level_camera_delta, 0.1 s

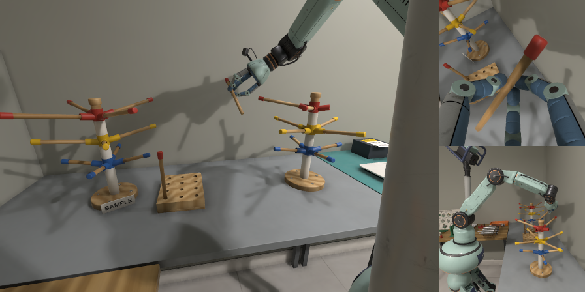R 53 45 789, -80 58 11, 50 56 66, 10, tips 0 -16 147, 9 7 147, -9 8 148. Base. Camera 401, -1 33 95, 100 2 0

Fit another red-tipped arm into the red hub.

R560477524487517489490t500508496i500496499m500496499 B500500500
